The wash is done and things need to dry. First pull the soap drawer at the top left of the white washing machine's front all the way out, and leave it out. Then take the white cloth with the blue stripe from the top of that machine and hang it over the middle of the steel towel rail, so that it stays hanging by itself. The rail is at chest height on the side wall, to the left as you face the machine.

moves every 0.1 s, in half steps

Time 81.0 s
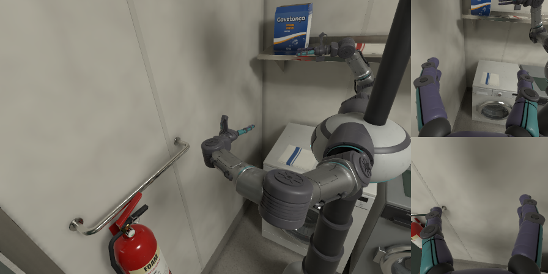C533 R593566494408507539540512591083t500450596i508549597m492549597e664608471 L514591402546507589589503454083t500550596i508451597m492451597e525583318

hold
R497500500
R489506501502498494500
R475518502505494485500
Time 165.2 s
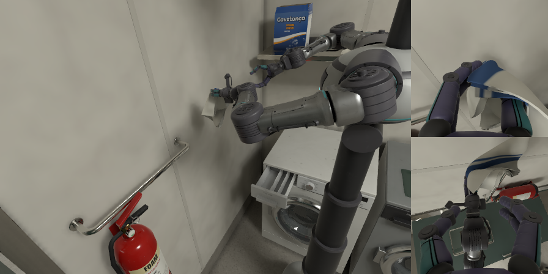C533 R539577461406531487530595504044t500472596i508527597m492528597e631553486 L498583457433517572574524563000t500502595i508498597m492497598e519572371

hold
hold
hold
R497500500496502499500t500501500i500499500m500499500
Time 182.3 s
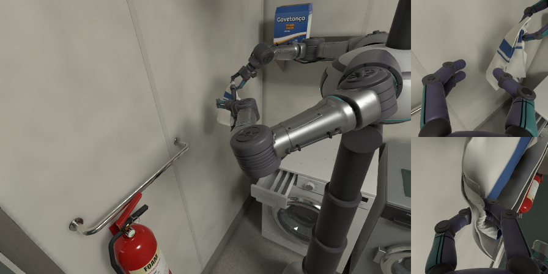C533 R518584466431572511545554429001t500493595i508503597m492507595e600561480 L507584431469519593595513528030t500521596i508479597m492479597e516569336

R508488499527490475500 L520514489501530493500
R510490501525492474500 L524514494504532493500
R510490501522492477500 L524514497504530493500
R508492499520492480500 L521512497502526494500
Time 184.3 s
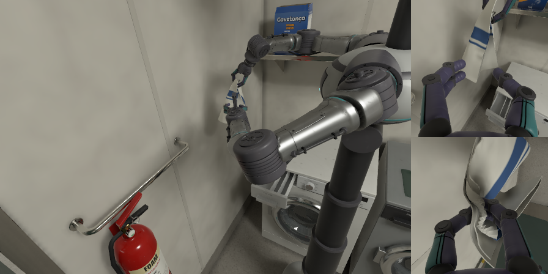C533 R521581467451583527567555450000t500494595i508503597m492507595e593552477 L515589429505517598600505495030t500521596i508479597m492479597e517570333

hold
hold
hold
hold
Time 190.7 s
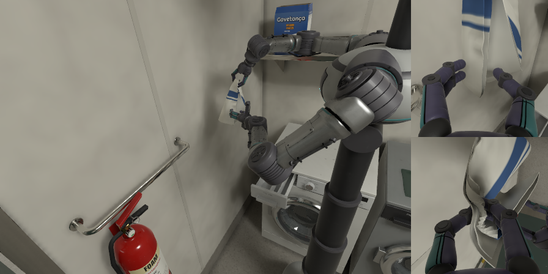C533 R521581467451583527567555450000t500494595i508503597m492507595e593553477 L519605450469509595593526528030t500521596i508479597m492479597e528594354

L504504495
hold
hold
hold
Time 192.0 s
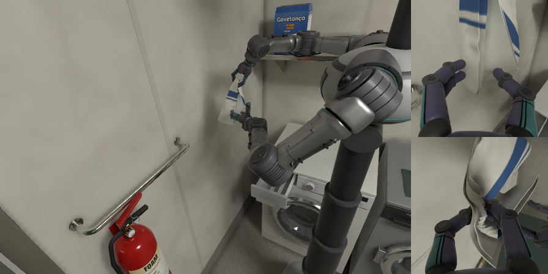C533 R521581467451583527567555450000t500494595i508503597m492507595e593553477 L519606449471509595593526526030t500521596i508479597m492479597e528594353

hold
hold
hold
hold
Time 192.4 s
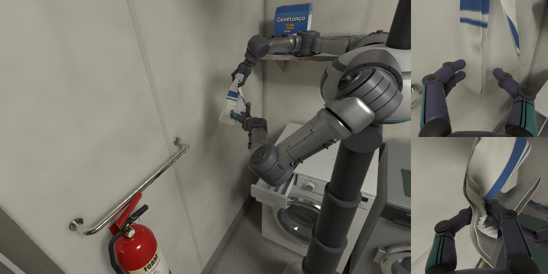C533 R521581467451583527567555450000t500494595i508503597m492507595e593553477 L519606449471509595593526526030t500521596i508479597m492479597e528594353

hold
hold
hold
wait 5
L500500500
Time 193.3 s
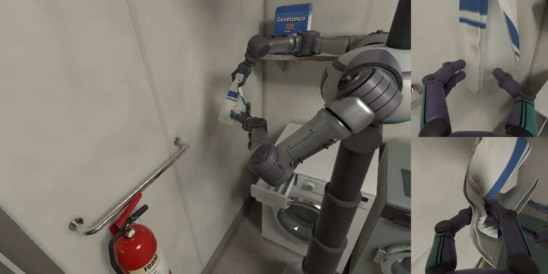C533 R521581467451583527567555450000t500494595i508503597m492507595e593553477 L519606449471509595593526526030t500521596i508479597m492479597e528594353

L499508502
L497518503
L493528505
L489538506
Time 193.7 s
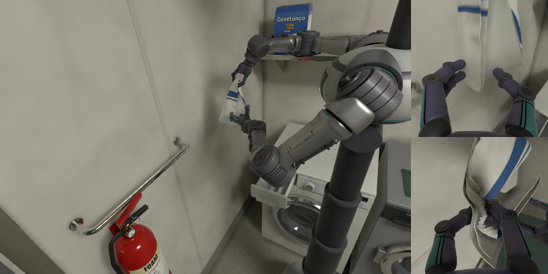C533 R521581467451583527567555450000t500494595i508503597m492507595e593553477 L519609450471509595593526526030t500521596i508479597m492479597e531596354

L488542508502500501500
L487540509
L487532515
Rt500528475 L486520522
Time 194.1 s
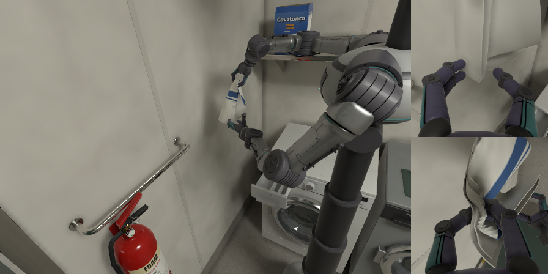C533 R521581467451583527567555450000t500494595i508503597m492507595e593553477 L515618452471508595593526526030t500521596i508479597m492479597e540603359

L483512525
L482508524497500500500e543512545
L483504520e523500538
L483500517e509494532
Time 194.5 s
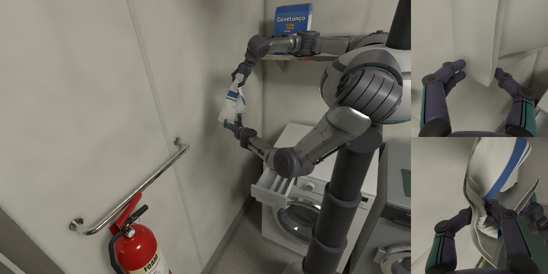C533 R521581467451583527567555450000t500494595i508503597m492507595e593553477 L512620458471509595593526526030t500521596i508479597m492479597e548606368

L487498512e502492523
L492498506e497494513
L496498502e498496506
Le499498502
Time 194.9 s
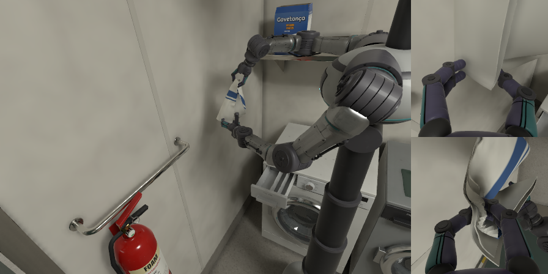C533 R521581467451583527567555450000t500494595i508503597m492507595e593553477 L510620459471509595593526526030t500521596i508479597m492479597e548604371

hold
L500500500
hold
hold
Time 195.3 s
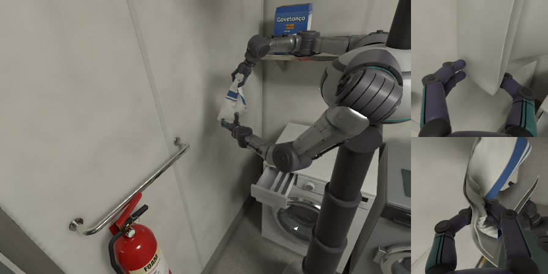C533 R521581467451583527567555450000t500494595i508503597m492507595e593553477 L510620460471509595593526526030t500521596i508479597m492479597e548604371

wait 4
Lt500496500i500504500m500503500
Lt500495500i500505500m500505500
Lt500495500i500505500m500505500
Lt500495500i500505500m500505500
Lt500495500i500505500m500505500
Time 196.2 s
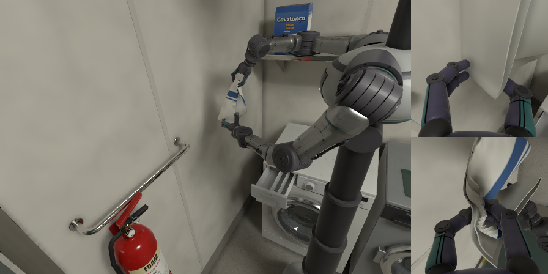C533 R521581467451583527567555450000t500494595i508503597m492507595e593553477 L510620460471509595593526526021t500516596i508484597m492484597e548604371

Lt500495500i500505500m500505500
Lt500495500i500505500m500505500
Lt500495500i500505500m500505500
Lt500495500i500505500m500505500
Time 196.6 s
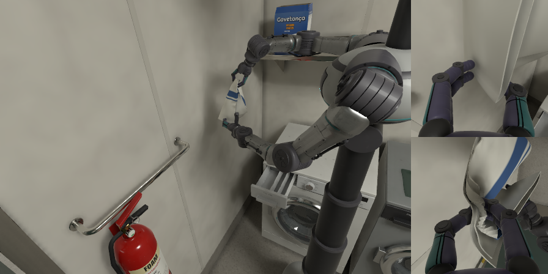C533 R521581467451583527567555450000t500494595i508503597m492507595e593553477 L510620460471509595593526526010t500511596i508489597m492489597e548604371

Lt500495500i500505500m500505500
Lt500495500i500506500m500505500
Lt500495500i500506500m500505500
Lt500494500i500506500m500506500
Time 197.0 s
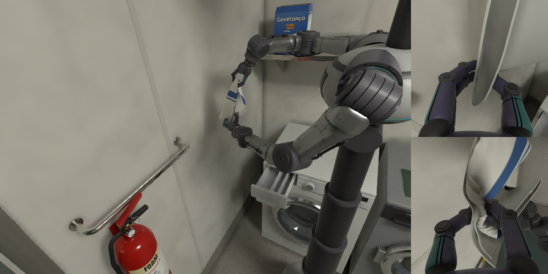C533 R521581467451583527567555450000t500494595i508503597m492507595e593553477 L510620460471509595593526526000t500505597i508494598m492495597e548604371

Lt500494499i500507499m500506499
Lt500493499i500508498m500507499
Lt500489494i500511495m500508496
Lt500476483i500521487m500519489
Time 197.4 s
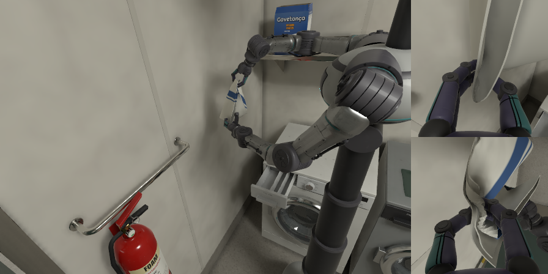C533 R521581467451583527567555450000t500494595i508503597m492507595e593553477 L510620460471509595593526526000t500504598i508495599m492497598e548604371

Lt500467469i500530477m500527479
L500498497500500503500t500467466i500531475m500528477
L497494495498500506500i500531476e482498487
L492490491494500510500t500468467m500527478e457488473
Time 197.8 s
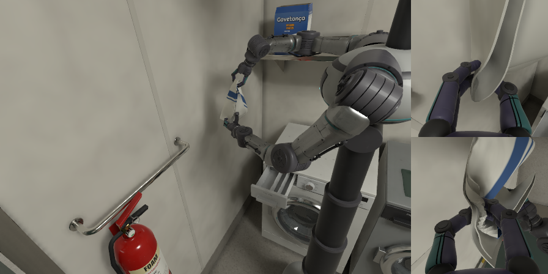C533 R521581467451583527567555450000t500494595i508503597m492507595e593553477 L509619459470509595592530526000t500503597i508496598m492498597e547604370

L488484487488500516500e431470464
L486480480485498524500e414450462
L481478473482498530500
L480478472479498530500
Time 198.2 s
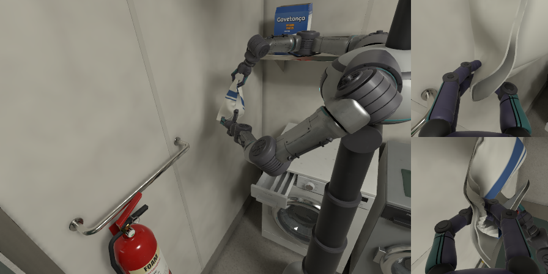C533 R521581467451583527567555450000t500494595i508503597m492507595e593553477 L506615455467514594586547523000t500503597i508497598m492498597e530594362

L483474474478498529500
L486470477478498531500
L487466478478498531500
L487464478479498530500m500527479
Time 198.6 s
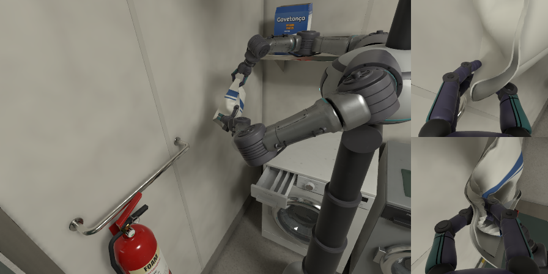C533 R521581467451583527567555450000t500494595i508503597m492507595e593553477 L501608449461522589570570514000t500503597i508497598m492498597e520581359

L487464478478498531500
L489462482478498531500
L490460484481498531500
L492458485481498531500
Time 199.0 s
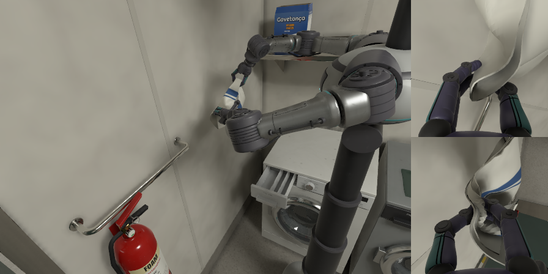C533 R521581467451583527567555450000t500494595i508503597m492507595e593553477 L499601445454525585553584504000t500503597i508497598m492498597e515570357

L492456488478498531500
L495456490478498531500e493458502
L498454493479498530500
L498456496481498528500
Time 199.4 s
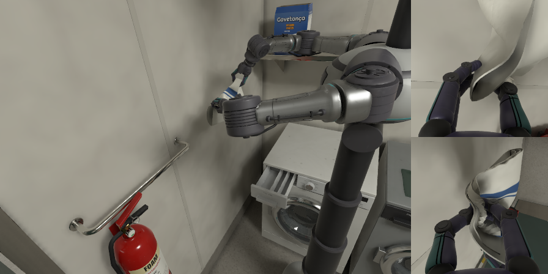C533 R521581467451583527567555450000t500494595i508503597m492507595e593552477 L497590443446527580530595488000t500502597i508497598m492498597e513559357

L498462496482498527500
L500470497487498521500
L501478498491500513500
L501488498495500509500
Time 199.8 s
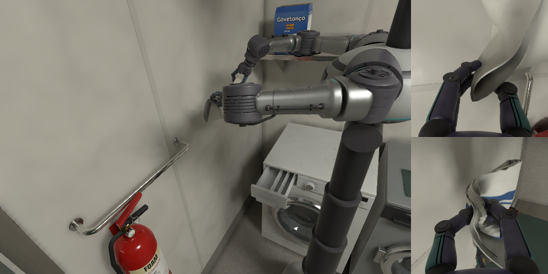C533 R521581467451583527567555450000t500494595i508503597m492507595e593553477 L497584442442526577517597480000t500502597i508497598m492498597e513553358

hold
L500498500500500500500
hold
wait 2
Rt500525479i500476482m500481488
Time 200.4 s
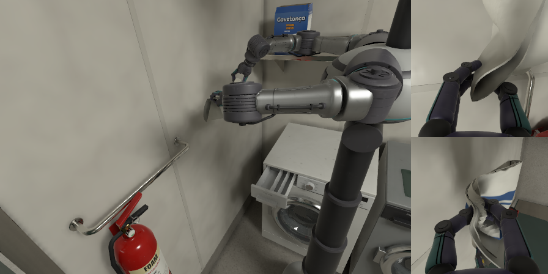C533 R521581467451583527567555450000t500494595i508503597m492507595e593553477 L497584442442526577516597480000t500502597i508497598m492498597e513552359

Rt500510493i500493494m500495497
Rt500486501i500516499m500514501
Rt500477502i500524500m500521502
Rt500474501i500526499m500523501
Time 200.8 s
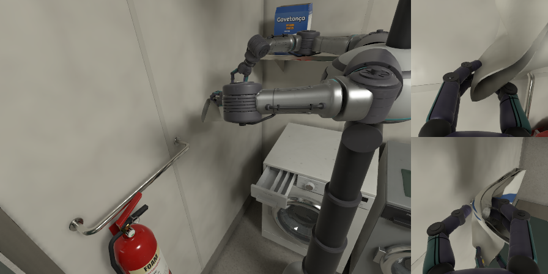C533 R521581467451583527567555450028t500480596i508519597m492520597e593552477 L497584442442526577516597480000t500502597i508497598m492498597e513552359

Rt500484501i500516500m500514501
Rt500495500i500506500m500505500
Ri500501500
Rm500499500
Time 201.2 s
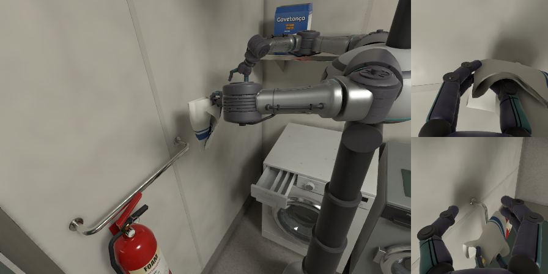C533 R521581467451583527567555450047t500470596i508529597m492529597e593552477 L497584442442526577516597480000t500502597i508497598m492498597e513552359

R501498498
R504498498
R504496498
hold
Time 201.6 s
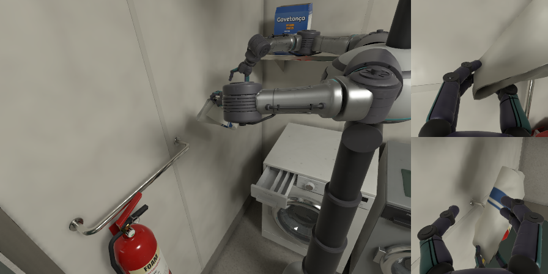C533 R521581467451583527567555450047t500471596i508529597m492529597e593552477 L497584442442526577516597480000t500502597i508497598m492498597e513552359

R501496498
R506494500 L498494496
R512492505 L497486492502498501500
R518488510 L493472486502494504500
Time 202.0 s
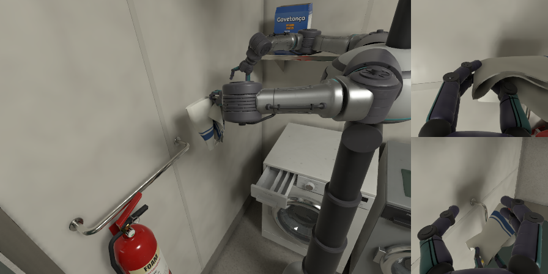C533 R523580467451583527567555450047t500471596i508529597m492529597e594552478 L496582441440525576516597480000t500502597i508497598m492498597e513551358

R524484515 L487454478503492505500
R530486518 L481438470505490507500
R537492519 L476424463506488508500
R542504518e542510518 L473418458506486508500e504468459
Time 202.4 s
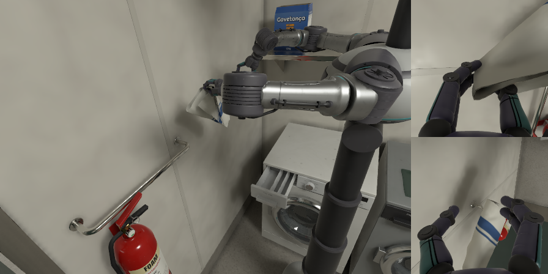C533 R530577471451583527567555450047t500471596i508529597m492529597e601550481 L491567434433519572512598485000t500502597i508497598m492498597e513544352

R549516516e548516518 L473416458506486508500
R552528516e554516517 L472418460506486508500
R554538515e552520513 L469420460506486511500
R556542512 L462424459506484511500
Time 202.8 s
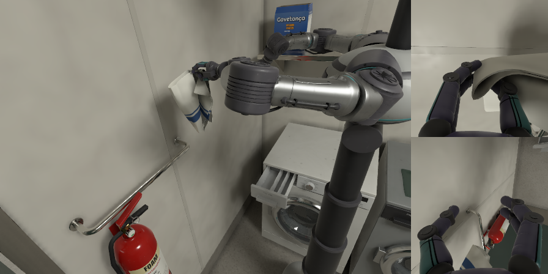C533 R541584475451583527567555450047t500471596i508529597m492529597e612554485 L484550425425511565506599491000t500502597i508497598m492498597e515538343

R556542512 L453430457508484509500
R556542512 L447434454508484509500
R556542512 L441438455506484511500
R555542513 L437444456506484511500
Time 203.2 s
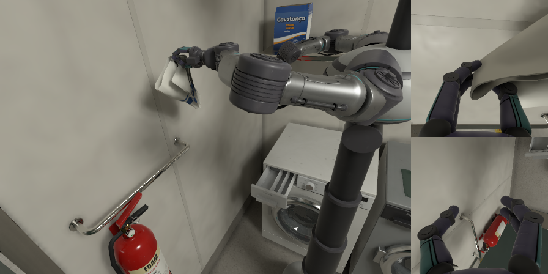C533 R554594477451583527567555450047t500471596i508529597m492529597e625557486 L472535415417502555500600497000t500502597i508497598m492498597e517534337

R555542513 L436446458508484509500
R552540510 L436452463508484509500
R546534511 L438462470506486508500
R536526507 L439474482505490507500
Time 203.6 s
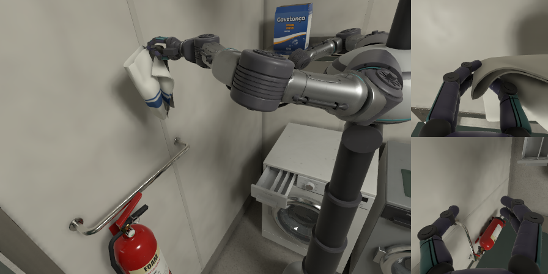C533 R565602480451583527567555450047t500471596i508529597m492529597e637558484 L458526407411494546494600502000t500502596i508497598m492498597e518533336

R524518505 L438486492505492507500e491510526
R513510503 L439494497503492505500e490514533
L439496500502492504500
L441496501503494503500
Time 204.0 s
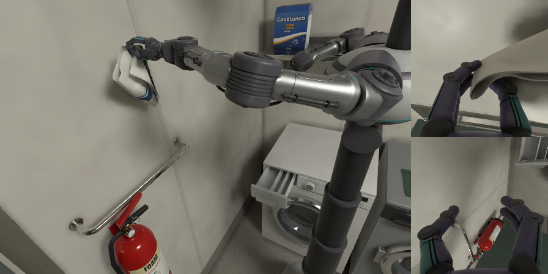C533 R567604481451583527567555450047t500471596i508529597m492529597e641559484 L446524407410490541490599503000t500502596i508497598m492498597e516535343

L439496500505494504500
L442498500503494505500
L449498501502494504500
L460498500
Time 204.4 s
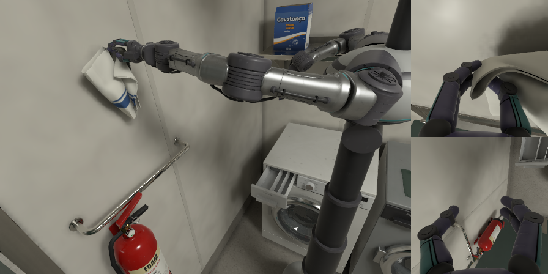C533 R567604481451583527567555450047t500471596i508529597m492529597e641559484 L433524407408486537487599505000t500502596i508497598m492498597e515537356

L474498499502496501500
L486496498
hold
hold
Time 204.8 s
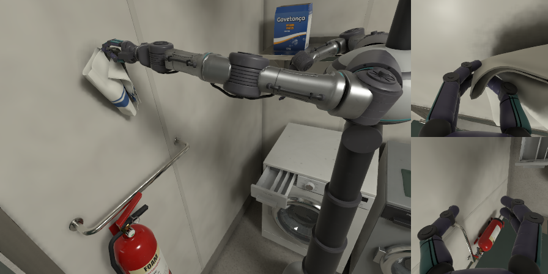C533 R567604481451583527567555450047t500471596i508529597m492529597e641559484 L429524407408486536487599505000t500502596i508497598m492498597e516539364

L501500498
hold
hold
hold
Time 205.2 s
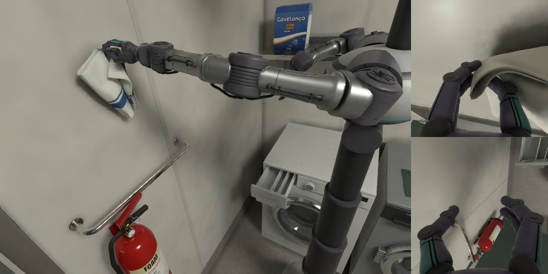C533 R567604481451583527567555450047t500471596i508529597m492529597e641559484 L429524407408486536487599505000t500502596i508497598m492498597e516539364

hold
hold
hold
hold
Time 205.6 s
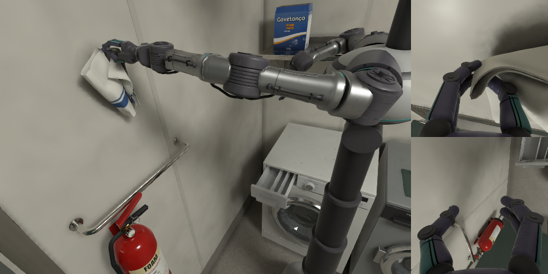C533 R567604481451583527567555450047t500471596i508529597m492529597e641559484 L429524407408486536487599505000t500502596i508497598m492498597e516539364

hold
hold
hold
hold
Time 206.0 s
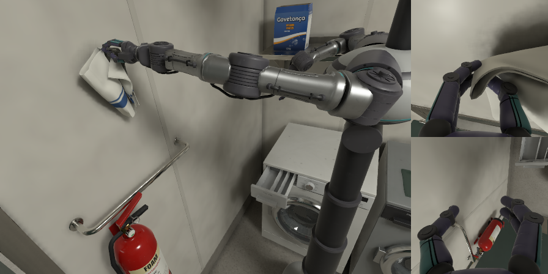C533 R567604481451583527567555450047t500471596i508529597m492529597e641559484 L429524407408486536487599505000t500502596i508497598m492498597e516539364

hold
hold
hold
R496494499497500503500t500503500i500496500m500497500 L509498502
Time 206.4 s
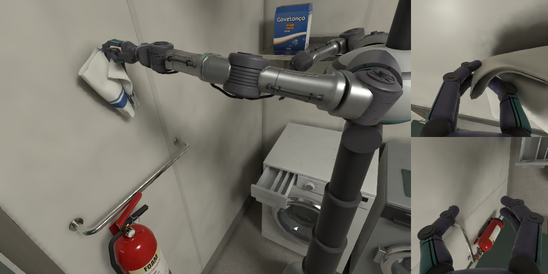C533 R567604481451583527567555450047t500471596i508529597m492529597e641559484 L429524407408486536487599505000t500502596i508497598m492498597e516539364

R490490496495502506500t500505500i500495500m500495500 L517500504
R480482493488502511500i500495500 L530500508500498497500
R469474489481504516500t500505500i500495500m500495500 L541502511498498496500
R462466489477506520500t500501500i500499500m500499500 L552502516498498496500
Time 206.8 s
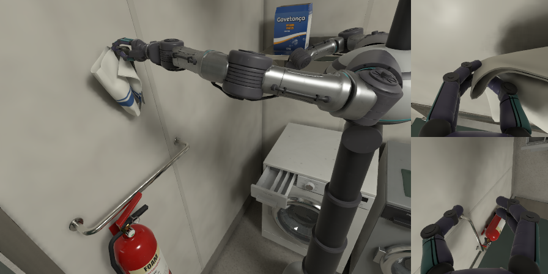C533 R561599479444581519560555442036t500476596i508523597m492523597e639558484 L437524409407488535488599505000t500502596i508497598m492498597e515536356

R458462487476506522500t500511498i500492499m500492499 L561502518498498496500
R456462486475506523500t500501500i500499500m500498500 L561504521497496495500e503492476
R456462486473506525500t500507499i500495499m500494499 L558504524498496493500
R455462485473506525500t500498500i500501500m500501500 L556504530500498494500
